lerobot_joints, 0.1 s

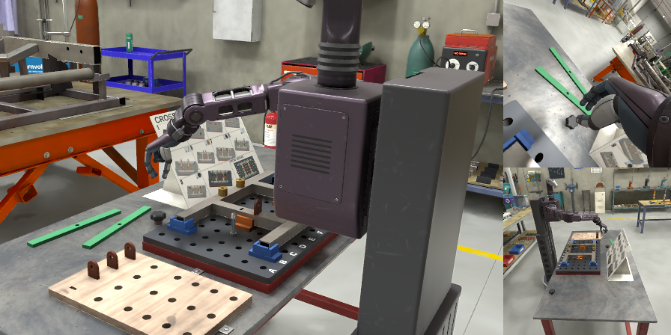R joints 86 48 -97 87 66 -49 36, 606 -196 143, 0 -1 -100, 97 23 -1, 16, tips 12 25 105, 20 53 106, 5 54 105, -8 34 55, -18 32 50. Torso joints 696. Base. Camera -290 788 588, 51 -81 -31, -84 -54 3
{"j1.pos": 86.0, "j2.pos": 47.5, "j3.pos": -96.7, "j4.pos": 87.3, "j5.pos": 66.1, "j6.pos": -48.9, "j7.pos": 35.9, "grip.pos": 20, "thumb_x.pos": 12.4, "thumb_y.pos": 25.0, "thumb_z.pos": 104.8, "index_x.pos": 20.1, "index_y.pos": 53.3, "index_z.pos": 105.6, "middle_x.pos": 5.3, "middle_y.pos": 53.6, "middle_z.pos": 105.2, "ring_x.pos": -8.5, "ring_y.pos": 33.8, "ring_z.pos": 55.1, "little_x.pos": -18.0, "little_y.pos": 32.4, "little_z.pos": 49.8, "t1.pos": 695.7, "forward.pos": 0.0, "left.pos": 0.0, "turn_left.pos": 0.0}

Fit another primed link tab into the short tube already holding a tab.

{"j1.pos": 85.0, "j2.pos": 37.1, "j3.pos": -94.7, "j4.pos": 72.7, "j5.pos": 75.1, "j6.pos": -46.1, "j7.pos": 20.7, "grip.pos": 20, "thumb_x.pos": 12.4, "thumb_y.pos": 25.4, "thumb_z.pos": 104.9, "index_x.pos": 20.1, "index_y.pos": 53.2, "index_z.pos": 105.6, "middle_x.pos": 5.2, "middle_y.pos": 53.4, "middle_z.pos": 105.2, "ring_x.pos": -8.5, "ring_y.pos": 33.8, "ring_z.pos": 55.2, "little_x.pos": -17.3, "little_y.pos": 32.4, "little_z.pos": 49.2, "t1.pos": 695.7, "forward.pos": -0.2, "left.pos": 0.0, "turn_left.pos": 0.0}
